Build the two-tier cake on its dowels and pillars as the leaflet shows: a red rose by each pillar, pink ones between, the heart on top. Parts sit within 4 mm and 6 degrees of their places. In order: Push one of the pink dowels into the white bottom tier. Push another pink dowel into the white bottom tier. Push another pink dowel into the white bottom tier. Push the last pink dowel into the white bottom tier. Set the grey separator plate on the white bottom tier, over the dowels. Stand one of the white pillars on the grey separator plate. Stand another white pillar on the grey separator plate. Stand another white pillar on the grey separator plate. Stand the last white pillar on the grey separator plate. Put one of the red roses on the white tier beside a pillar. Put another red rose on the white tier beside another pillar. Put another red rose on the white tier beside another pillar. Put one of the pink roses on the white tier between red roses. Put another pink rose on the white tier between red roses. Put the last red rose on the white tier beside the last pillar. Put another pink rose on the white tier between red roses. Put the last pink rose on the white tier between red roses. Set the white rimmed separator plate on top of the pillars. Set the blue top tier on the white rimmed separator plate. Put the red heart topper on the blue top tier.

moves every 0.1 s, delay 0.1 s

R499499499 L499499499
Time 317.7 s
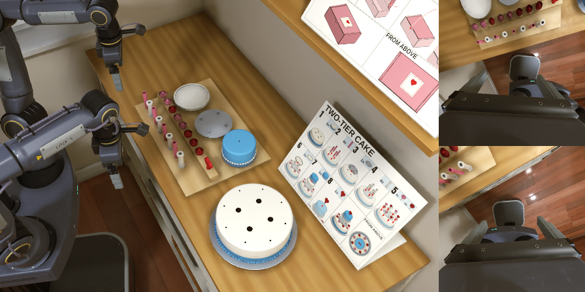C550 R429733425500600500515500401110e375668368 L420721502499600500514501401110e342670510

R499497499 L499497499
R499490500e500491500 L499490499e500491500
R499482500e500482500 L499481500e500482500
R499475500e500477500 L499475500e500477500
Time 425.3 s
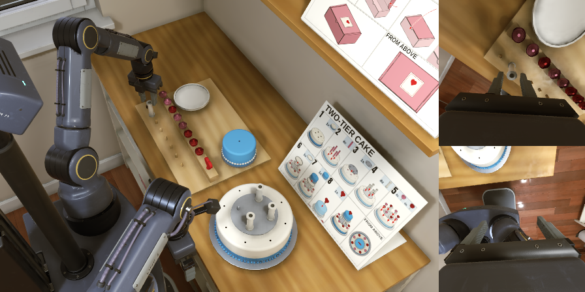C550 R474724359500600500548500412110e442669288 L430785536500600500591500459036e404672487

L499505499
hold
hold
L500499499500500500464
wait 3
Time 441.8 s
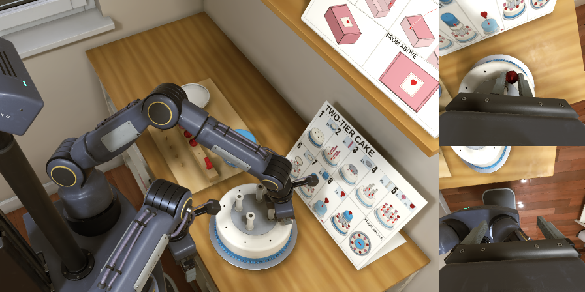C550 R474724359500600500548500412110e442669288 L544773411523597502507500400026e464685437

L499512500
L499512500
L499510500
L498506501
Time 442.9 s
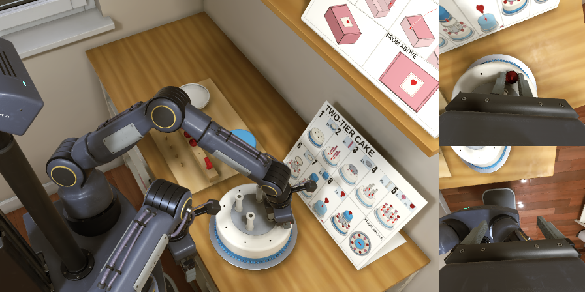C550 R474724359500600500548500412110e442669288 L544779410523597502507500400026e466687437

hold
hold
L499495501
L498488501
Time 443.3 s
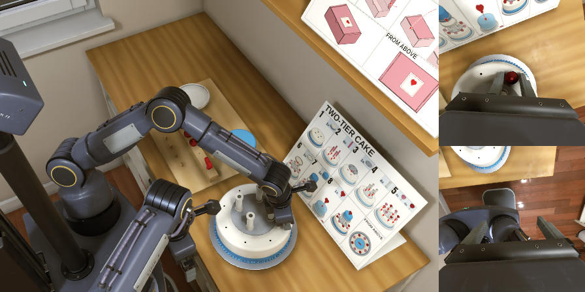C550 R474724359500600500548500412110e442669288 L544779411523597502507500400034e465687437

L497477506
L496467514500501500500
L493467527500502500500
L490479541500504500500
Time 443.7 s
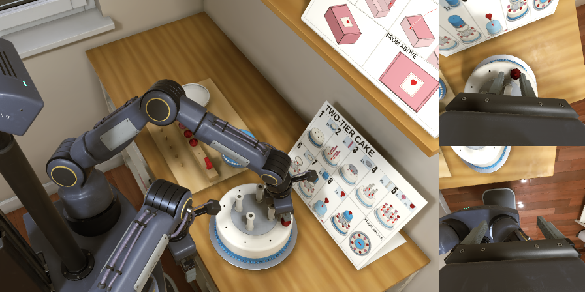C550 R474724359500600500548500412110e442669288 L543767416523597501506500400034e461682441

L486491550500505500500
L482498553500505500500
L476502552500505500500
L472503548500505500500
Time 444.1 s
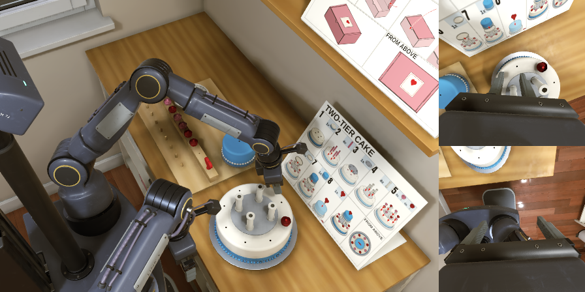C550 R474724359500600500548500412110e442669288 L536766437523597499498500400034e452677455

L468503546500505500500
L466503544500505500500
L462503543500505500500
L459503540500505500500
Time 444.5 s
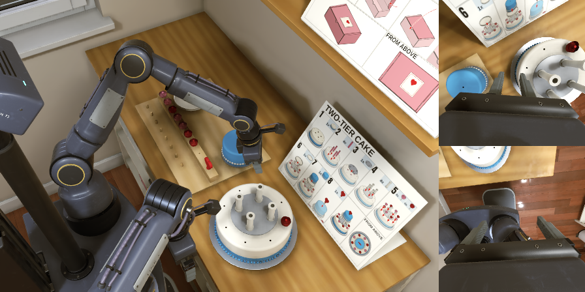C550 R474724359500600500548500412110e442669288 L522767456523597497491500400034e440672467

L457503538500505501500
L457503535500505501500e465494521
L456504535501505500500
L454504535501505500500
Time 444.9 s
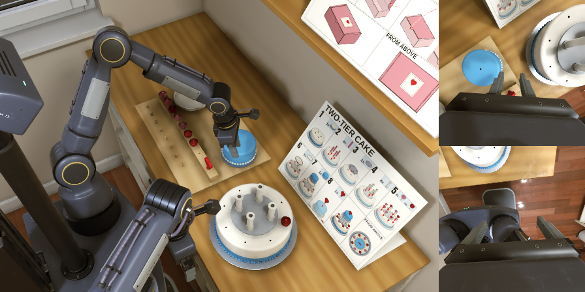C550 R474724359500600500548500412110e442669288 L506769469522597496484500401034e429670474

L454503533500505500500
L455504533500505500500
L455507533500505500500
L457512532500505501500
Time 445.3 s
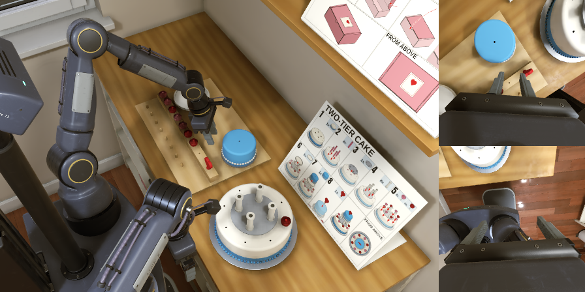C550 R474724359500600500548500412110e442669288 L485771485523597494476500403034e409667479

L462518528500504501500
L470526522500503500500
L481527513500502500500
L491521506
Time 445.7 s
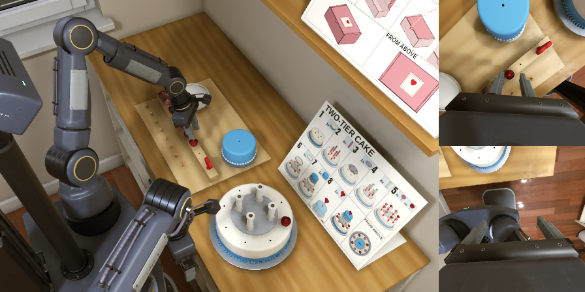C550 R474724359500600500548500412110e442669288 L472781494522597493471499404034e404669484

L497512501
hold
L499500499
hold
hold
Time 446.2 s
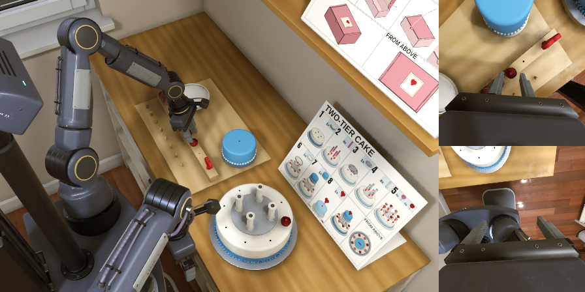C550 R474724359500600500548500412110e442669288 L471784494522597493471499404034e406671485

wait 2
L500499499
L500499498
hold
L500500499
hold
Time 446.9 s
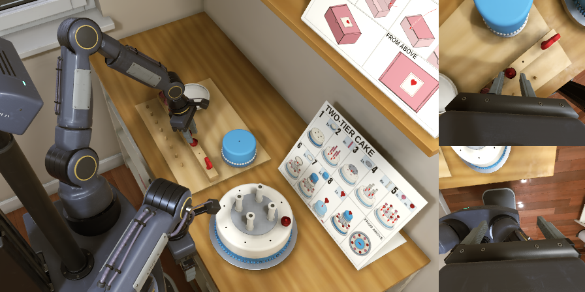C550 R474724359500600500548500412110e442669288 L472784494522597493471499404034e406671485

hold
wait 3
L500504500501500500500
L501510501
L500514501
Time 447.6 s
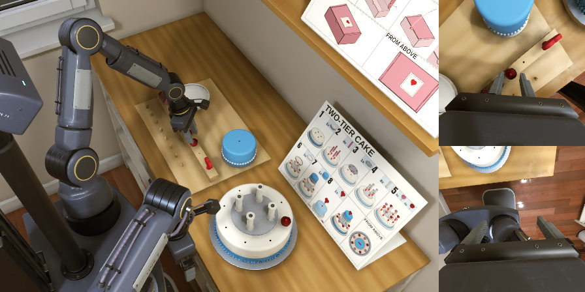C550 R474724359500600500548500412110e442669288 L472786494522597494471500404034e407672486

L500514501
L500512500
L499510500
L499506500
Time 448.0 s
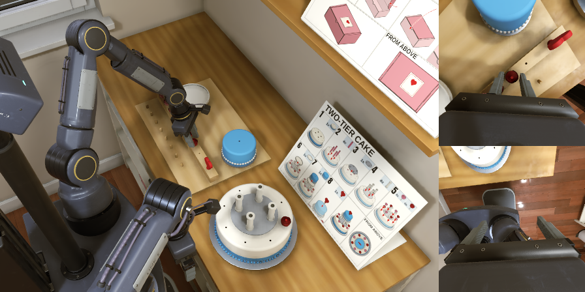C550 R474724359500600500548500412110e442669288 L472791495522597493471500404034e410674488

hold
hold
L499499499500500500497
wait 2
L499499500500500500496
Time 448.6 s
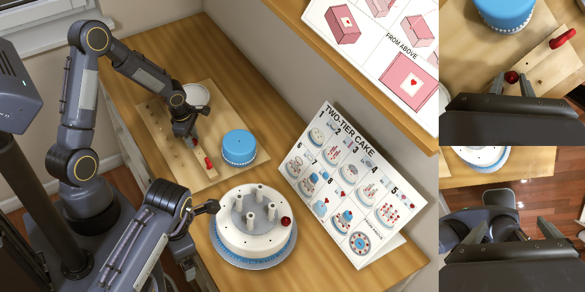C550 R474724359500600500548500412110e442669288 L472792495522597494471500404031e410675489

L499499500500500500497
hold
L500499499501500500497
hold
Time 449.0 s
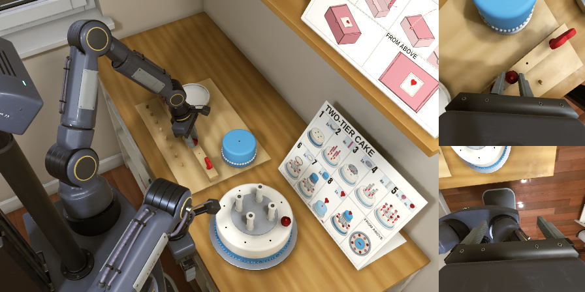C550 R474724359500600500548500412110e442669288 L472792495521597494471500404028e411675488

L499498499
L499492500
L499484499
L500475498500501500500
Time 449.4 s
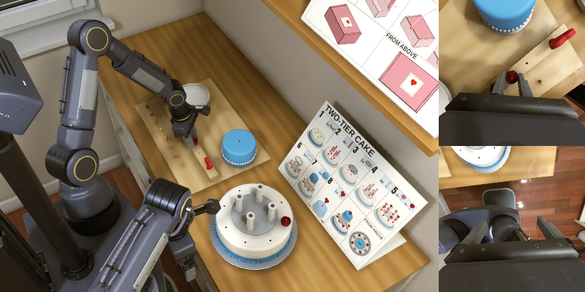C550 R474724359500600500548500412110e442669288 L472790495521598494471501404026e409673487

L502468496
L511462488499504500500
L521461478499508500500
L530470469500511500500
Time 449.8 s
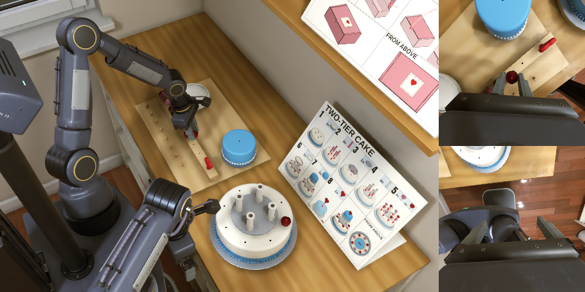C550 R474724359500600500548500412110e442669288 L475777492521597493467500406026e405668481

L537480463500513500500
L539490460500514500500
L540494458500514500500
L539496458500514500500e534512501
